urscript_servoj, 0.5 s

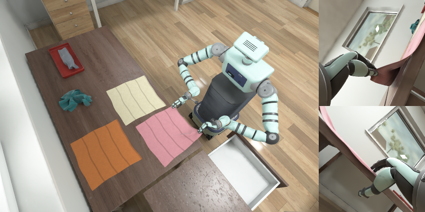R joints 57 43 -62 114 -1 -92 115, 603 -100 781, 71 0 -70, 70 0 71, 66, tips 13 0 104, 18 79 105, 3 79 105. L joints 60 66 -65 121 -23 -70 109, 618 172 864, 90 1 -44, -41 37 -83, 0, tips 13 -36 105, 16 -45 106, 4 -39 106. Torso joints 122. Base. Camera 1138 345 1965, -32 -38 -87, -82 57 5
servoj([0.9898, 0.7550, -1.0825, 1.9962, -0.0253, -1.6027, 2.0040]) # right
rq_move(46) # right
set_thumb([0.013, 0.000, 0.104]) # right
set_index([0.018, 0.079, 0.105]) # right
set_middle([0.003, 0.079, 0.105]) # right
servoj([1.0515, 1.1551, -1.1352, 2.1048, -0.4039, -1.2134, 1.8949]) # left
rq_move(255) # left
set_thumb([0.013, -0.036, 0.105]) # left
set_index([0.016, -0.045, 0.106]) # left
set_middle([0.004, -0.039, 0.106]) # left
set_torso([0.122])
set_base([0.000, 0.000, 0.0000])

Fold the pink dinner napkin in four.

servoj([0.9902, 0.7542, -1.0840, 1.9901, -0.0199, -1.5963, 2.0040]) # right
rq_move(56) # right
set_thumb([0.013, 0.000, 0.105]) # right
set_index([0.018, 0.075, 0.106]) # right
set_middle([0.004, 0.076, 0.105]) # right
servoj([1.2408, 1.1844, -1.2450, 2.1359, -0.3830, -1.0921, 1.6146]) # left
set_thumb([0.014, -0.056, 0.098]) # left
set_index([0.016, -0.032, 0.101]) # left
set_middle([0.004, -0.033, 0.103]) # left
